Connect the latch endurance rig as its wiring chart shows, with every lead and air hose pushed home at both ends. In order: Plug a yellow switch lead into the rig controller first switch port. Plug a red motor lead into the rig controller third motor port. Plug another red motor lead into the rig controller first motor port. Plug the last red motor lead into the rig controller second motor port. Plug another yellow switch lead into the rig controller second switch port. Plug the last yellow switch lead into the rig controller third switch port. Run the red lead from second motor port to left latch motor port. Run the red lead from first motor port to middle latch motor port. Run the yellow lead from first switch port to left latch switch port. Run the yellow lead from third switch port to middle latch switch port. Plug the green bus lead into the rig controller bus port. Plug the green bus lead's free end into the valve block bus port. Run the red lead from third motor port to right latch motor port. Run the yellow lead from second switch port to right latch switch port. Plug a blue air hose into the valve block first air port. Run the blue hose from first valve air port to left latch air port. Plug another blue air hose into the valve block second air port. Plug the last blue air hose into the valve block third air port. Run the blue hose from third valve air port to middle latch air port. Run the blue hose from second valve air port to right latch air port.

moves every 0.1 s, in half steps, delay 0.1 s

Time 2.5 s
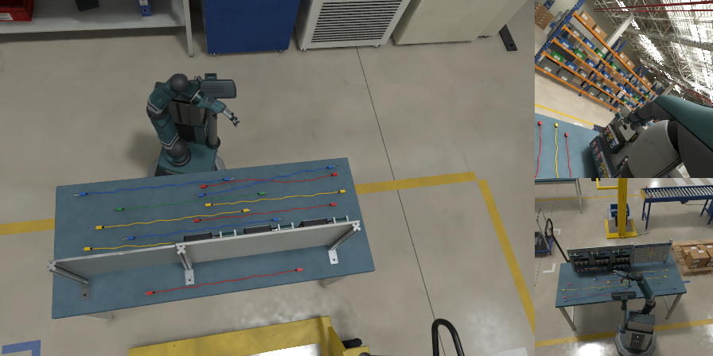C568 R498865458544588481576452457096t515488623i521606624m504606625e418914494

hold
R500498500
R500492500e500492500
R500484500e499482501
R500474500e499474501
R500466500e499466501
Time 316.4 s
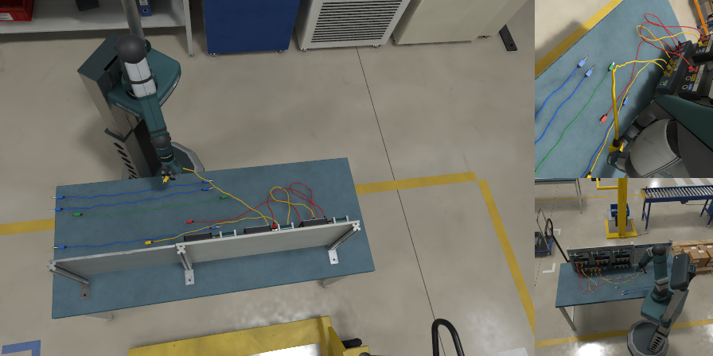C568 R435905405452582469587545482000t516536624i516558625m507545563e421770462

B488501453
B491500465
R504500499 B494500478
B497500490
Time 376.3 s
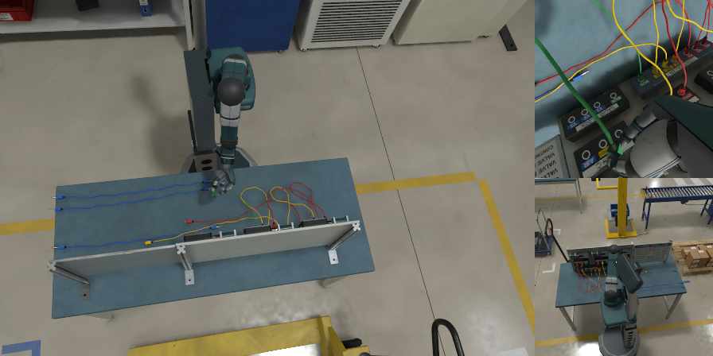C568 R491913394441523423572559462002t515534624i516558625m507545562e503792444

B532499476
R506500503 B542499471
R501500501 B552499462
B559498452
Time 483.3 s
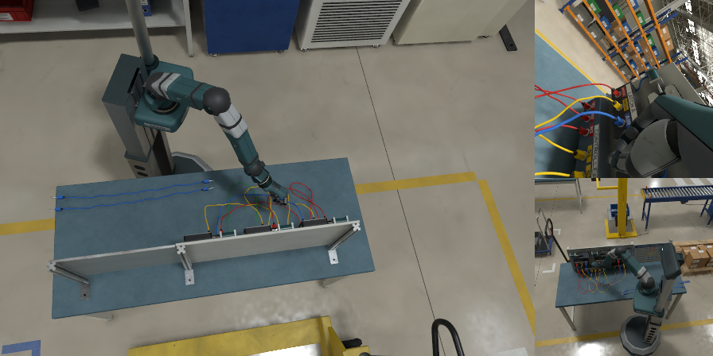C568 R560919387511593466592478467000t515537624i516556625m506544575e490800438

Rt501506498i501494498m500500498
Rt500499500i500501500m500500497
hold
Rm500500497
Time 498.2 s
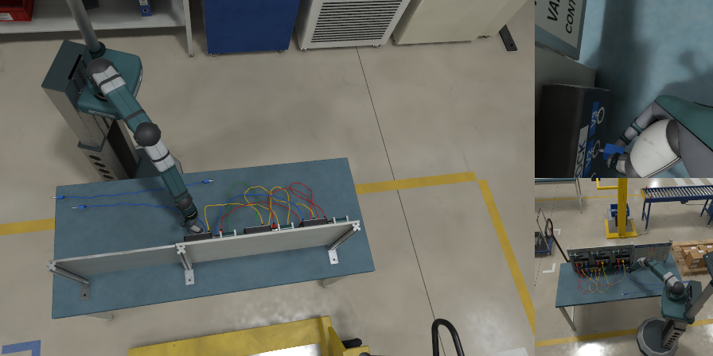C568 R480963355575540448453588500001t515534624i516556626m506545563e425845425

R500500500t503521492i504478490
Rt501507498i501492498
Rt500499500i500501500
Rt500497500i499503500
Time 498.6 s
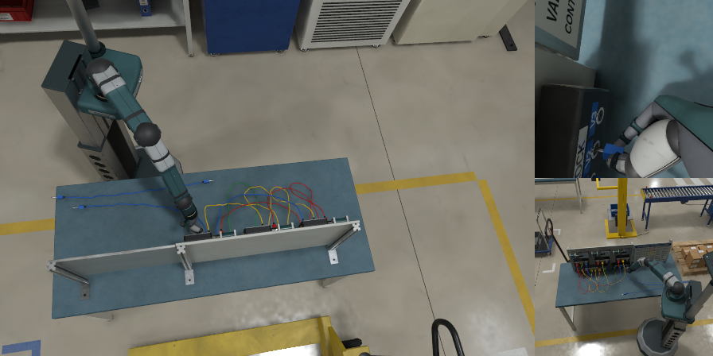C568 R480963355575540448453588500002t516534624i517557626m506545563e425845425

Rt500495500i499504500
R501500501t500489500i499513499m500498503
Rt500492500i499511499m500497505
Rt500497500i500506499m500500506
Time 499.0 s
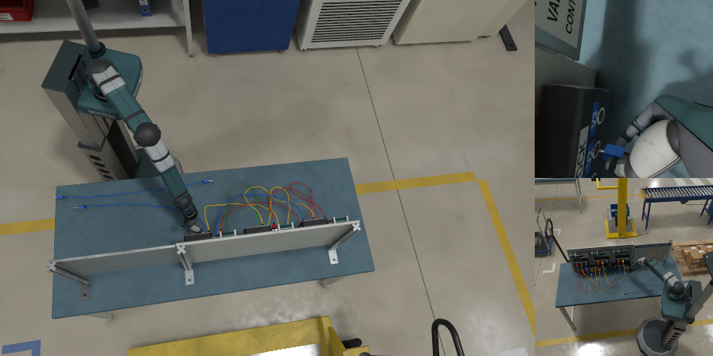C568 R480963355575540448453588500011t515528624i515563626m506544563e425845425

R500500500t500501500m500500504
Rt500502500
Rm500500502
R498504507496504493500i500499500m500500502
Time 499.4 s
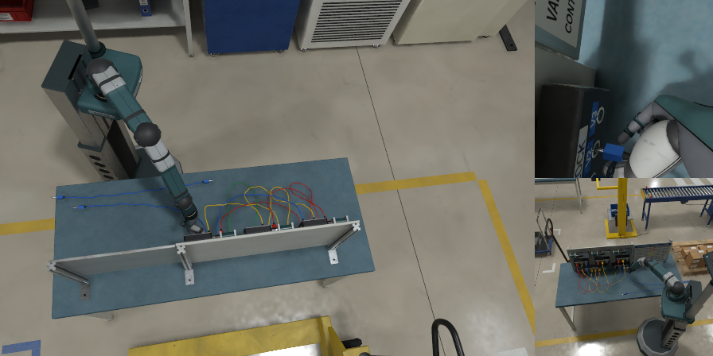C568 R480963355575540448453588500017t515524624i515569625m506543569e425845425

R498510515491508484500m500500502
R498510521488510478500m500500502
R499506520488510478500t500504500i500495500m500501503
R501498513492506486500m500501503
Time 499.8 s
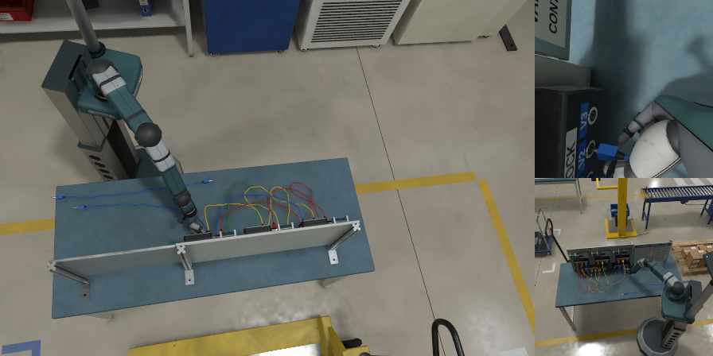C568 R480964357576530442462592497016t515525624i515569625m506543571e426846425

R501494507t500504500i500495500
R501494501t500503500i500495500
Rt500503500i500495500
Rt500503500i501495500
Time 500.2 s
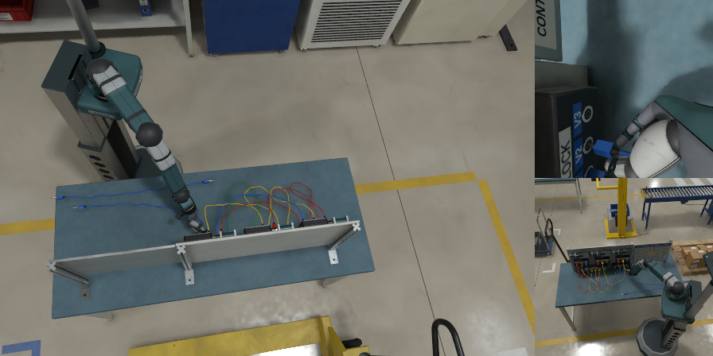C568 R480963359576523439468594495009t515530624i515563626m506544574e427846426

Rt500503500i501494500
Rt500503500i501495500
Rt500504500i500497500
Ri500500499
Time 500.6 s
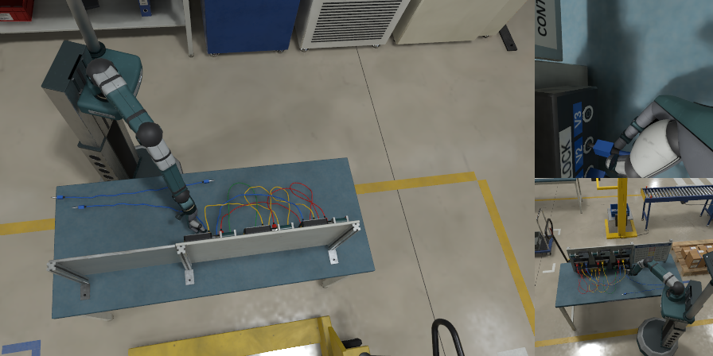C568 R480963359576523439468594495002t516533624i516557626m506544574e427846426

Rt500504500
R501498499t499500500i500497499
R502496490506502503500t500505498i501490497m500500499
R502494479511504506500t501508497i502486496m500500497
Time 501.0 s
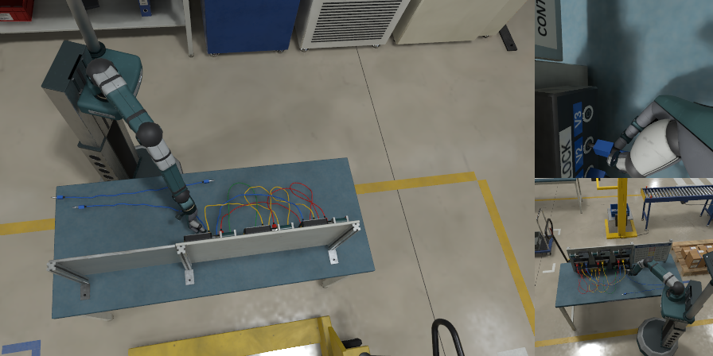C568 R480963359576523439468594495000t515536624i516558625m506544574e427846426

R505494471508504506500i502489497
R507494463t502505499i501493498m500500497
R507494466m500500497
Rm500500497
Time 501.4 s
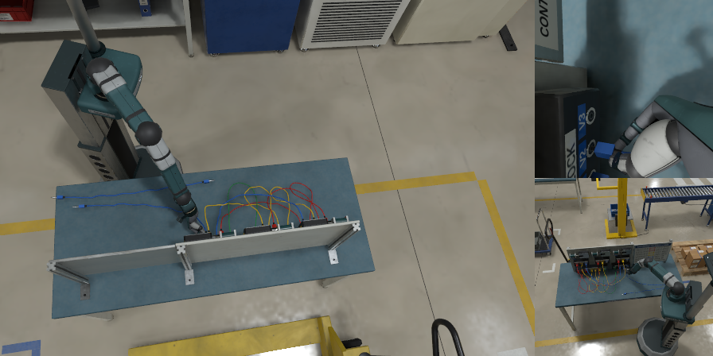C568 R480963356574529440464593501000t514536624i516556626m506544571e426846425

hold
R503494486
Rm500500501
hold
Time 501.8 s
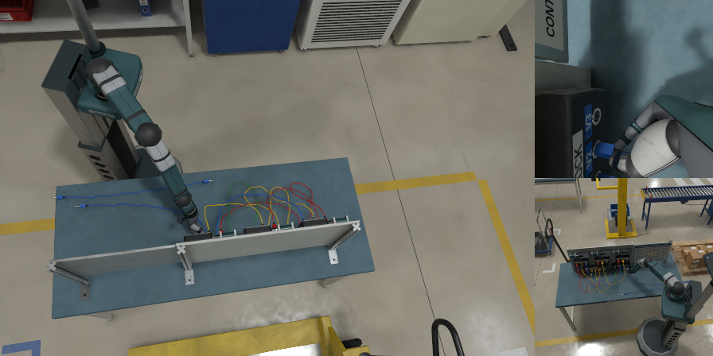C568 R480963355574530440464593501000t513536624i516556626m506544568e426846425

R505496487
R503498494
R501498499500500500500
R500500500t502502499i501496498m500500501
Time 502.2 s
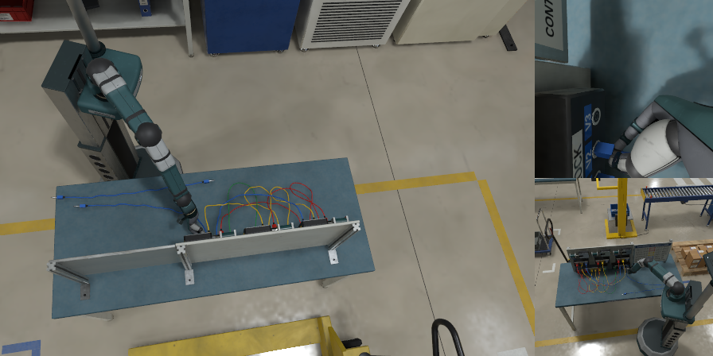C568 R480963355574529440464593501000t514536624i516556626m506544569e426846425

Rt502496500i500504500m500500502
Rt501493500i499510500m500500502
Rt501492500i499510500m500500502
Rm500500502
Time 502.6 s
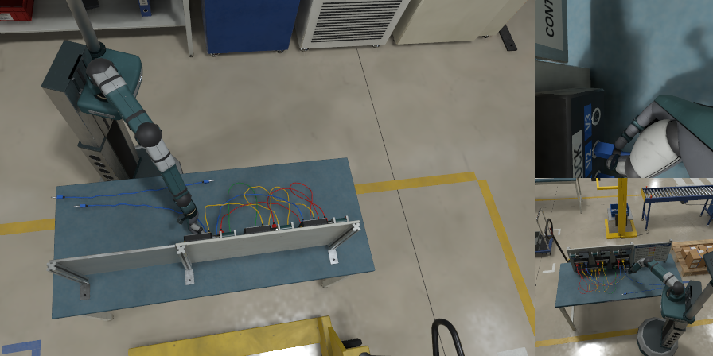C568 R480963355574530440464593501006t515531624i516561625m506544571e426846425

Rm500500502
Rt500500501
hold
hold
hold
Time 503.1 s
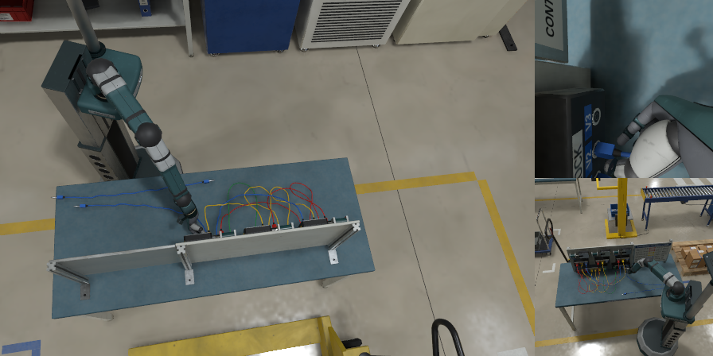C568 R480963355574530440464593501012t515528625i515566625m507544574e426846425

hold
R479492519
R456484538499498501500t500507499i500496500
R436482540491492505500
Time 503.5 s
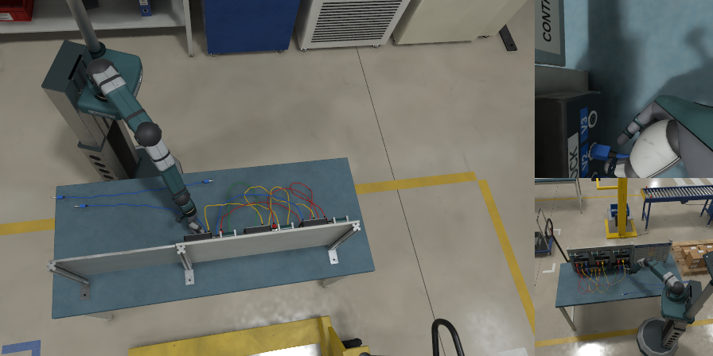C568 R477962358574530440463593501012t515528625i515566625m507544574e426844425

R428488534483482511500i500496500
R439494537477472516500t500504500i500496500
R457496548474466522500i500496500
R474496557474462522500t500503500i500496500
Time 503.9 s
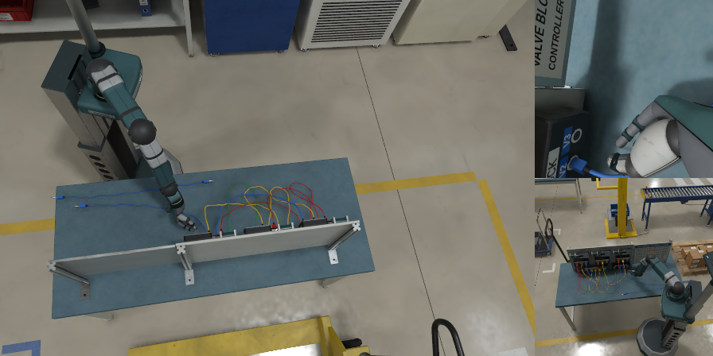C568 R464960367580530447456588483002t515535624i515561625m507544574e422836423

R480498564471460521500i500497499
R485498566471460521500t501512496i502488496m500500498
R486498567472462520500t501504499i501496499m500499500
R487496569472462520500t501511496i502490496m500500498
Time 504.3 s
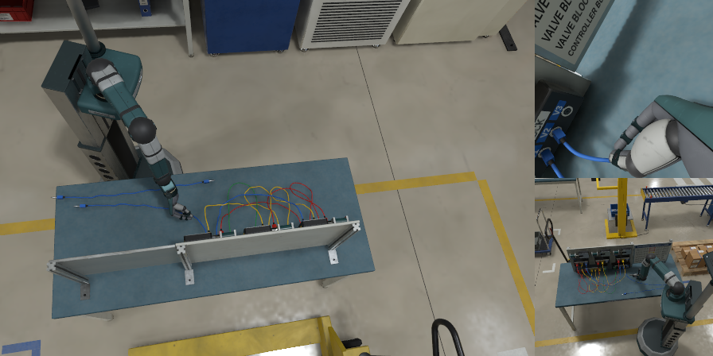C568 R460959381587534465452574452000t515542623i517553624m507544573e423834424

R487496569472462523500t500503499i500497499m500500497
R489496567472462523500t499496502i499503502m500500501
R489496567471462521500t500498501i499502501m500500502
R490496569469462520500t500501500i500499500m499500500
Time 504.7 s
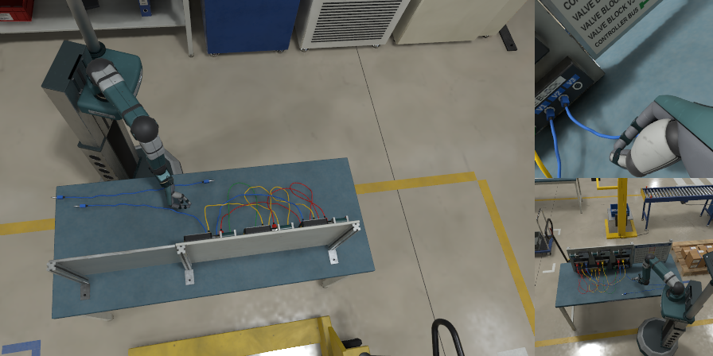C568 R457959396588544482458553427000t515540624i516555625m507544572e425834425

R490496569471462521500t500498500i500501500m500500501
R490498569471464521500
R492498568469464520500m500500502
R492496568469464520500
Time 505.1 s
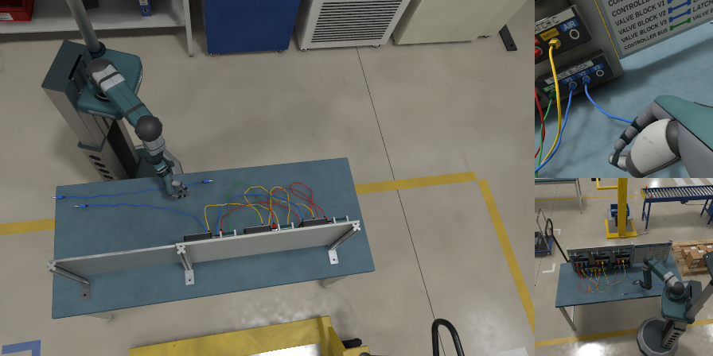C568 R454959410583556494474529408000t515538624i516556625m506544574e428836427

R492496568468464521500
R493496566469464520500
R495498559472468517500
R497498538483480511500
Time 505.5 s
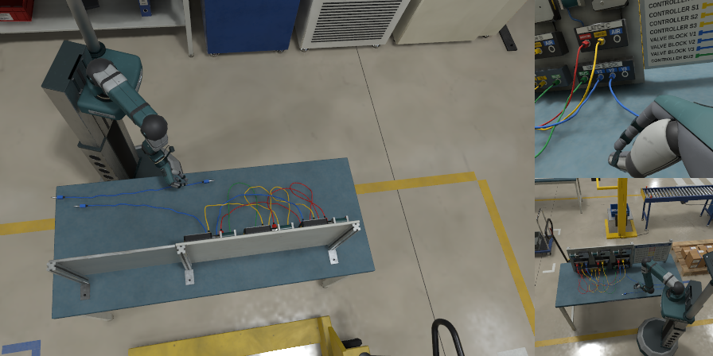C568 R452958424574568501497505400000t515537624i516556625m506544574e432840431

hold
hold
hold
hold
R501500501
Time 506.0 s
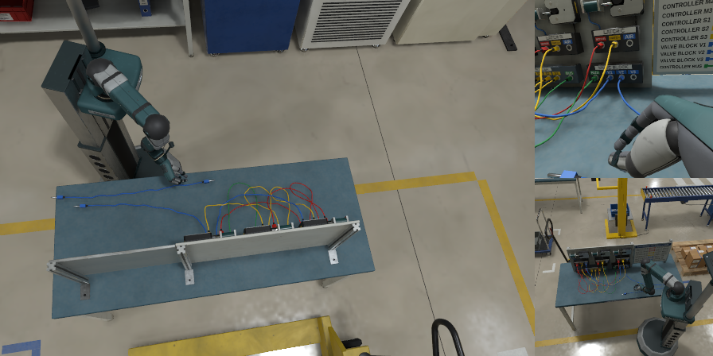C568 R451958427572570502503500400000t515537624i516556625m506544574e434841432

R501500501
hold
R500500500500500500500
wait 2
R525520504503496500500t500492500i499508500
R552540509503490500500
R569552510503488500500t500494500
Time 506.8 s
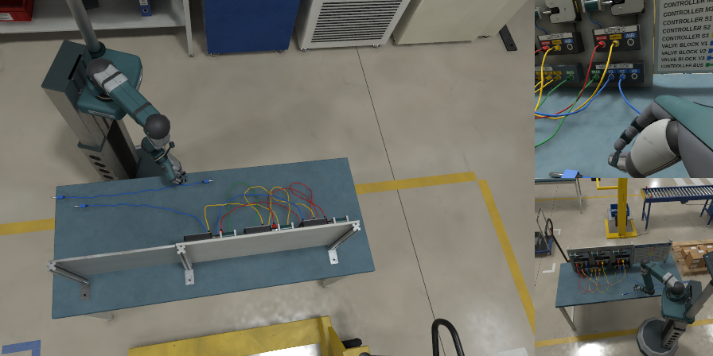C568 R453960428572570503504501400000t515536624i516557625m506544574e435842433

R573554512506488500500
R567552511506488500500
R558550509503490500500
R539542507501494501500
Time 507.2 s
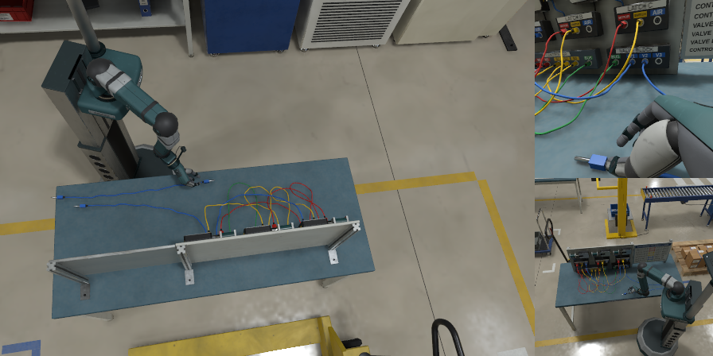C568 R468971430571569512513504401008t515530624i515563625m506544574e441850440

R521532505501496501500
R507516502
R500506500
hold
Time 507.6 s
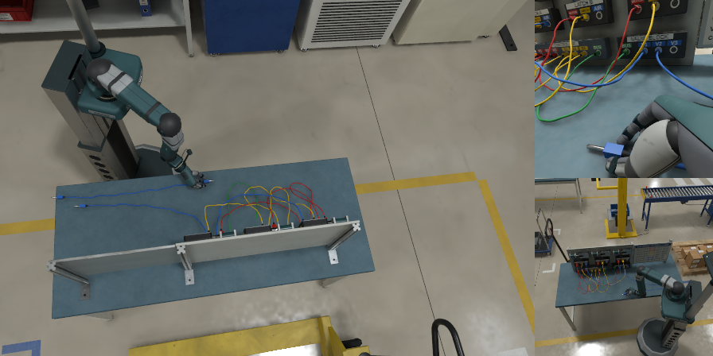C568 R474978432570569515516505401008t515530624i516563625m506544574e442855443

Rt501505500i500497500
hold
Rt500504500
Rt500504500i500497500
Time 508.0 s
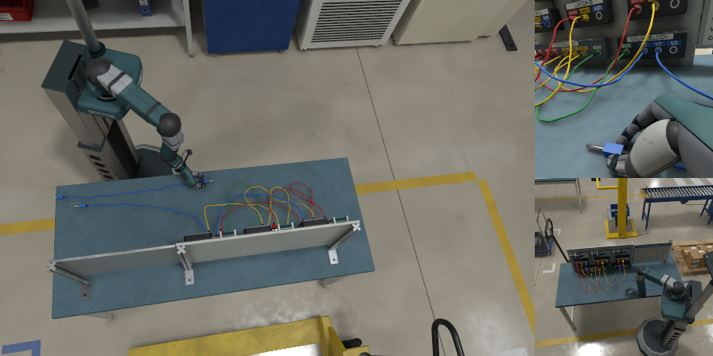C568 R474978431570569515516505401004t515534624i516561625m506544574e442855443

Rt500503499i500497499
Rt501514495i502486495m500500497
Rt503523490i504477490
Rt503525489i504475489m500500497
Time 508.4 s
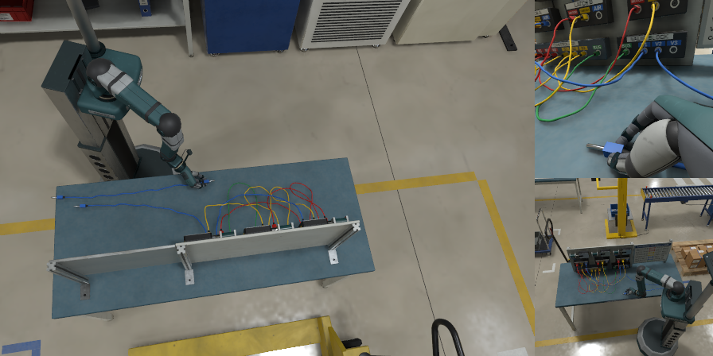C568 R474978431570569515516505401001t515536624i516560625m506544573e442855443

R500496500t502522491i502478490m500500497
R501480499t501514495i499484494m500500497
R501460499t502509497i494489496m500500497
R500448500t505508498i491494498m500500497
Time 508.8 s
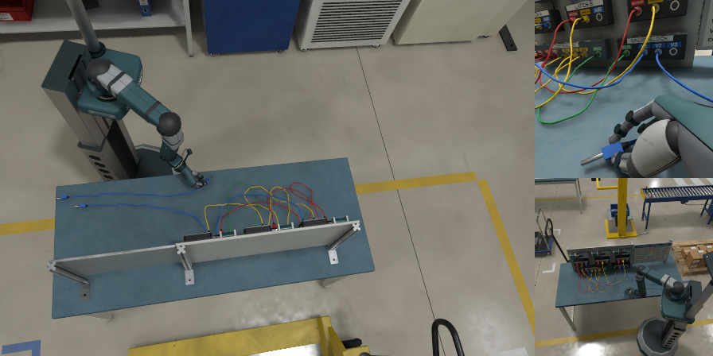C568 R474975431570570515516505401000t511538623i523558625m506544569e442854443

R499448501i498490496m500500497
R499466501m500500497
R501488501
Rm500500497
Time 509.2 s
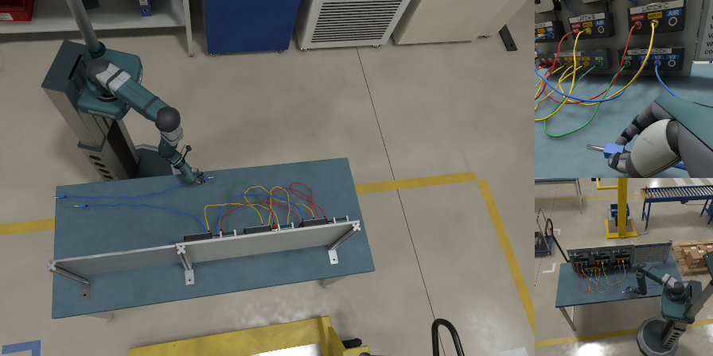C568 R474967431570570515516505401001t514535624i516559625m506544565e442844442

hold
hold
hold
hold
R494498484513514493500
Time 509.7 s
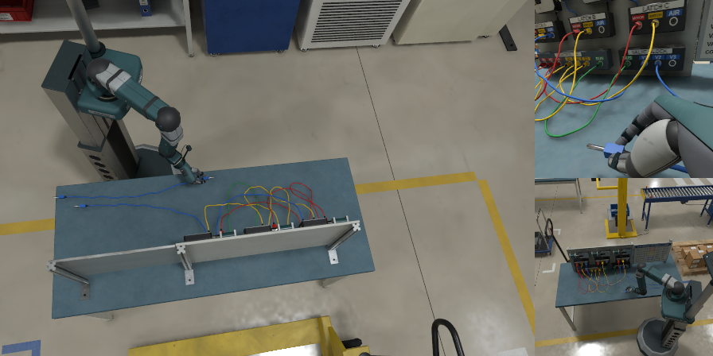C568 R474967432570570515516505401001t514535624i516559625m506544563e443844443

R486496470527530486500t502514495i502488496m500501500
R482494462533538483500i502487495
R482494462535538484500t502518493i503484494
R482492462533538483500t502515495i503486495
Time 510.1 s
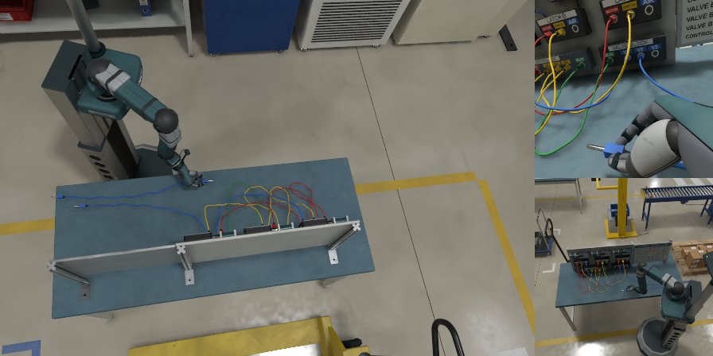C568 R472966427578561512500520402001t514536624i516559625m506545563e440843440

R482492462533540483500t502517494i502484494
R482494460535540482500t503520492i502480492
R482494460532540482500t504523490i504477490
R481494455532540482500t505527488i505474488
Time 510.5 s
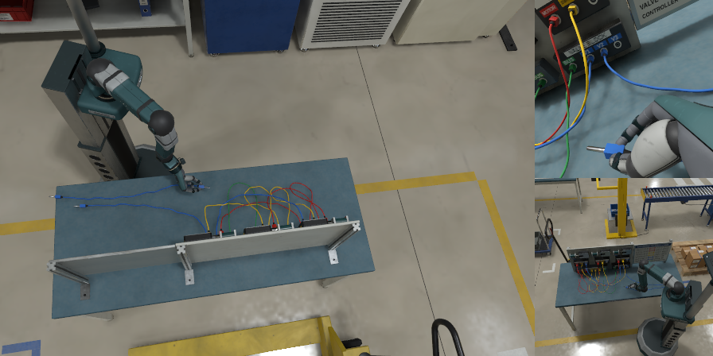C568 R469964418588548502478545414001t513536624i516559625m506545563e437841436

R481494452530542483500t506529487i506471486
R481494447529542481500t506532484i507468483
R481494441529542481500
R480494431528544483500
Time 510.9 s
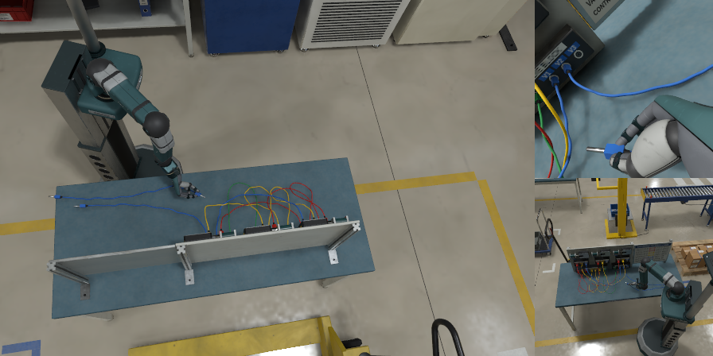C568 R465962408592537485462567436000t512537623i516559625m506545563e433838432

R479494421525544483500
R477496413525546483500
R476498406525546483500
R480498401523546481500
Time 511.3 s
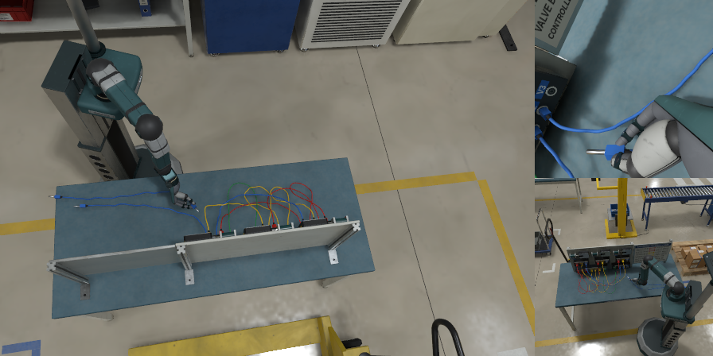C568 R461961392587529461456582464000t511537623i516559625m506545563e427835427

R487498400522544483500
R505502408519536485500
R526508419515526489500
R542512437510512493500t511531485
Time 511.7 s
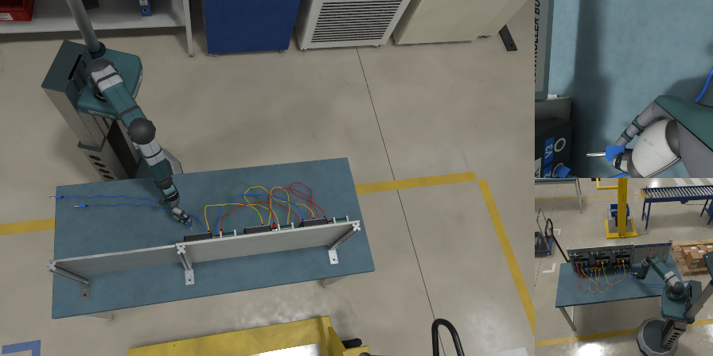C568 R459961371576526441461592491000t509538623i516559625m506545563e422835423

R547512457
R529506479501500499500
R510502493
Rt510529486i505472486
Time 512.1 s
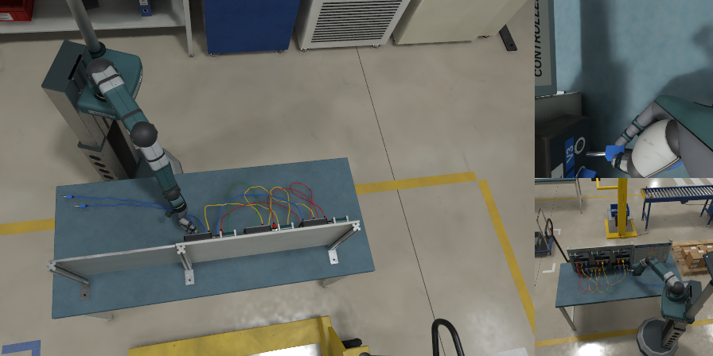C568 R467963361573527438464593497000t510537623i516559625m506545563e423841423

Rt510522491i504478491m500500499
Rt509515495i502485495m500501498
Rt508514496i501486495m500500499
hold
